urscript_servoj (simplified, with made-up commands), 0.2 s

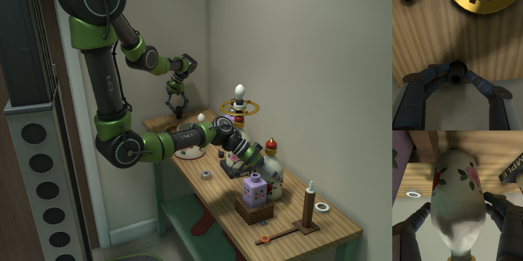R joints -22 -3 88 -53 -61 -50, 579 -117 93, 66 17 -73, -26 97 0, 90, tips 0 -54 146, 12 53 147, -12 53 147. L joints 44 30 48 -27 -101 -50, 418 606 52, 7 -1 -100, -99 11 -7, 27, tips 0 22 145, 12 -22 146, -12 -22 146. Torso joints 698. Base. Camera 90 -1108 792, 21 87 -44, 97 -25 -3
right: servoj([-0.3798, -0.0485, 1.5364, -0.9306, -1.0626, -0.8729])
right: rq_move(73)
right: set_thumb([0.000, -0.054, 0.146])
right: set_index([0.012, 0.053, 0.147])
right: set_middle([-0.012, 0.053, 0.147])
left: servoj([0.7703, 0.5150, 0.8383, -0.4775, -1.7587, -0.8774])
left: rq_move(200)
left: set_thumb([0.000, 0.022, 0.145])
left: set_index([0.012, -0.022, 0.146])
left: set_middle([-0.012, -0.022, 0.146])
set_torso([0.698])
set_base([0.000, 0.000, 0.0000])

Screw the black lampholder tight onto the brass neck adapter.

right: rq_move(108)
right: set_thumb([0.000, -0.051, 0.146])
right: set_index([0.012, 0.050, 0.147])
right: set_middle([-0.012, 0.051, 0.147])
left: servoj([0.7717, 0.5182, 0.8321, -0.4778, -1.7557, -0.8774])
left: rq_move(211)
left: set_thumb([0.000, 0.018, 0.145])
left: set_index([0.012, -0.017, 0.146])
left: set_middle([-0.012, -0.017, 0.146])
set_base([0.000, 0.000, 0.0002])
